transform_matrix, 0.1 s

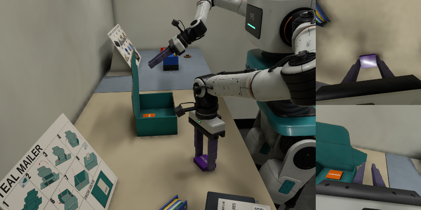R 530 -200 998, 82 6 -57, 8 -100 1, 25. L 336 292 814, 0 0 -100, 46 -89 0, 59. Base. Camera 424 1029 1358, 7 -91 -42, -100 -5 -5
right matrix: 0.572 0.076 0.817 0.530 0.048 -0.997 0.059 -0.200 0.819 0.005 -0.574 0.998; gripper: 0.025
left matrix: 0.890 0.455 0.001 0.336 0.455 -0.890 0.001 0.292 0.001 0.000 -1.000 0.814; gripper: 0.059
base: 0.000 0.000 0.000

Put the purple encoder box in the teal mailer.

right matrix: 0.572 0.076 0.817 0.530 0.047 -0.997 0.059 -0.214 0.819 0.005 -0.574 0.998
left matrix: 0.890 0.456 0.002 0.336 0.456 -0.890 0.000 0.292 0.002 0.001 -1.000 0.821; gripper: 0.052
